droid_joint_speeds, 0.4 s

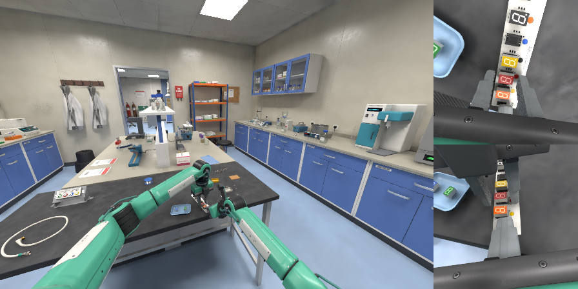R joints 60 -16 -59 54 -126 45 -12, 692 331 21, 34 75 -57, 91 -42 -1, 0. L joints 67 41 -55 71 -113 102 82, 711 380 24, 1 0 -100, 86 -51 1, 31. Torso joints 565. Camera 141 41 553, 87 39 -29, 41 -91 0

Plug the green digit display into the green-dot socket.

[0.00, 0.00, 0.00, 0.00, 0.00, 0.00, 0.00, 1.00, 0.05, 0.01, 0.01, 0.01, 0.02, 0.05, -0.02, 0.72, 0.000]
